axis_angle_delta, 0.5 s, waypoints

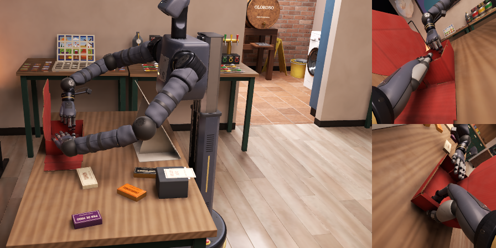R 530 -185 37, 4 -7 -100, 8 99 -6, 11, tips 18 29 126, 23 55 124, 6 55 123, -10 43 54, -22 42 51. L 559 42 10, -5 -54 -84, -18 83 -52, 27, tips 51 -105 75, 26 -140 101, 5 -154 102, -17 -145 98, -39 -120 88. Base. Camera 677 1773 790, -34 -87 -35, -94 34 5

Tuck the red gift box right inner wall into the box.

right position: -0.5 -0.4 -2.7; rotation: 0.76 0.59 -0.28 5.1; gripper: 0.0; thumb: -0.1 1.6 -0.5; index: 0.0 -0.1 -0.1; middle: 0.0 0.0 0.0; ring: 0.0 0.0 0.2; little: 0.1 0.0 0.0
left position: -0.6 0.1 -1.9; rotation: 0.35 0.94 0.01 2.2; thumb: 0.0 0.0 0.0; index: 0.1 -0.3 -0.4; middle: 0.0 0.0 0.0; ring: 0.0 0.1 0.0; little: 0.0 -0.1 -0.2
base: 0.0 0.0 0.1
